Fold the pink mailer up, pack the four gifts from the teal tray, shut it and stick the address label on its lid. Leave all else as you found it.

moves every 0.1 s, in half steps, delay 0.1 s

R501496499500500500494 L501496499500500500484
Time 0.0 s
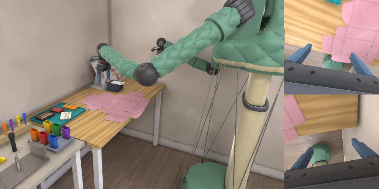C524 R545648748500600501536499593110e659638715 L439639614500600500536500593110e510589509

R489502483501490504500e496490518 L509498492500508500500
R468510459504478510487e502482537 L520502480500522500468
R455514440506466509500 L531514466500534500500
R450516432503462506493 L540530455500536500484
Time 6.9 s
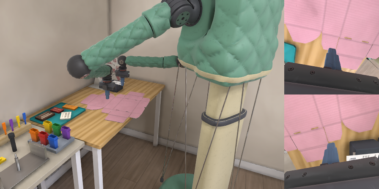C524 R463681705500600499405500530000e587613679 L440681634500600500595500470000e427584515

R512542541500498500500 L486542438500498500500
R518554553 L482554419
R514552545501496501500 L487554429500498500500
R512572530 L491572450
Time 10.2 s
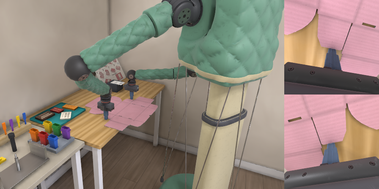C524 R484705689501600501409500542000e607629669 L442705599499600500591500458000e431580495

R501486496 L501494493
R504472496497500503526 L497488486503500497500
R509454475499500501500 L497490483511500494500
R516446445500500500540 L502494487521500490500
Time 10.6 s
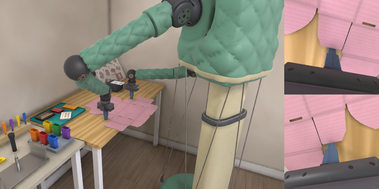C524 R484703688500600500409500542000e608629670 L442705598500600500591500458000e430578494

R519454417500500500521 L506500489526500489500
R521470407500500500518 L504500490526500489500
R521484401 L503500494517500492500
R521492401499500499516
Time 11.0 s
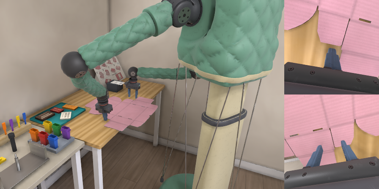C524 R486695676500600501409500542053e613632667 L442705596506599514591500458000e430573487

R521502401
R519512403500500500526
R519530411
R518544424
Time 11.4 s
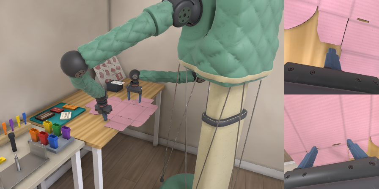C524 R491695654500600501409500542095e617637659 L442705595509598519591499458000e430572486

R512542455
R504528484
R503520500
R501518501500500503500
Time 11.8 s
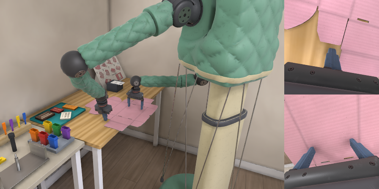C524 R493703643500600501409500542100e618640653 L442705595509598519591499458000e430572486

R503508500503500511500
R503502500508500520500
R503502500511500526500 L503498503
R503500500512500524500 L503498506
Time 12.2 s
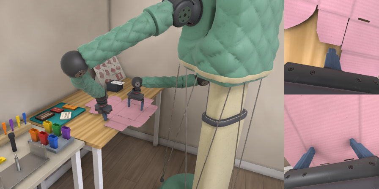C524 R493704643494600503409493542100e622641653 L442705595509598519591499458000e430572486

R503502500508500517500 L507498516e497510517
L511498523
L511498523
R503508500500500500500 L513498516
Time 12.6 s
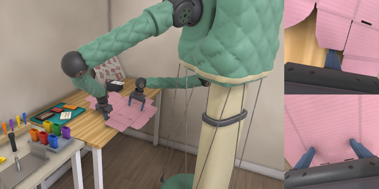C524 R493703643483598508411481541100e627642653 L442705598509598519591500458000e430573488

R500510500496500493500 L508496511
R500512500493500484500 L510490510
R500514500490500479500 L511482511
R501514499489500480500 L514474514
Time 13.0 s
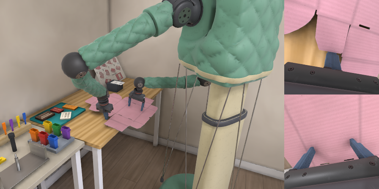C524 R493704643490599505410489541100e624641653 L443704600509598519591500458000e430574489

R501510499493500487500 L515466519
L515458524503500500500
L519462537510500496500
L521472544520500492500
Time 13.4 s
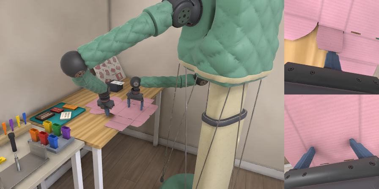C524 R493705643501600500409501542099e618640653 L445699603509598519591500458000e429573489

L522478548518500490500
L522482545513500493500
L524488547
L525496548499500501500
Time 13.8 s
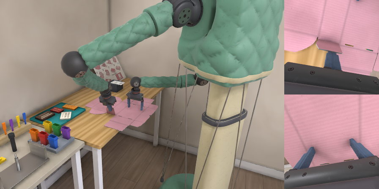C524 R493705643500600501409500542100e618640653 L449694613514594530591500458000e429574491

L524506547491500506500
L522514543486500508500
L521522536487500507500
L518530530489500506500
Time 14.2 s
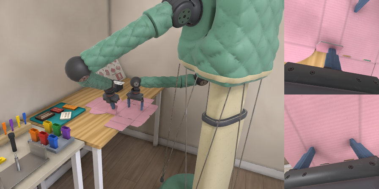C524 R493705643500600501409500542100e618640653 L453695622512596525591500458000e431582498

L513530521493500504500
L510528516494500503500
L506522509
L506514506
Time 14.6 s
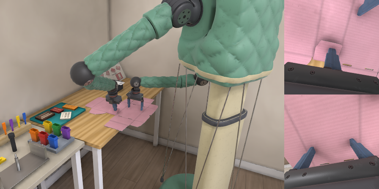C524 R493705643500600501409500542100e618640653 L456701627509598520591500458000e433590506

L503506503
L503502500
L500480494499500501500
L499452493
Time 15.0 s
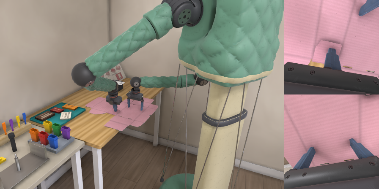C524 R493705643500600501409500542100e618640653 L456703628509598519591500458000e434591507

L501424499497500503500
L516412504496500504500
L547432488498500513500
L577460464503498523500
